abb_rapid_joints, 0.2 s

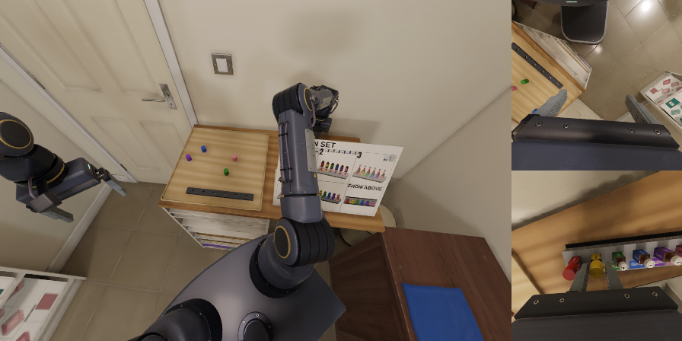R joints 22 55 -63 63 41 67 163, 401 -641 89, 0 0 -100, -83 -56 0, 30. L joints -16 13 4 95 -20 80 25, 413 166 324, 0 0 -100, 0 100 0, 110. Torso joints 587. Base. Head -35 55. Camera 32 -43 739, 47 -33 -82, -58 -82 0
T_ROB_R: MoveAbsJ [22.2,54.7,-62.7,62.6,41.1,67.1,162.5], vmax, fine, tool0;
T_ROB_R: g_MoveTo 30.5;
T_ROB_L: MoveAbsJ [-15.7,12.8,4.0,95.3,-20.1,79.6,24.7], vmax, fine, tool0;
T_ROB_L: g_MoveTo 110.0;
Set_torso [586.7];
Set_base [0.0,0.0,0.0];
Set_head [-35.2,55.1];

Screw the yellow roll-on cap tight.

T_ROB_R: MoveAbsJ [23.0,53.6,-60.3,62.3,38.5,66.6,150.5], vmax, fine, tool0;
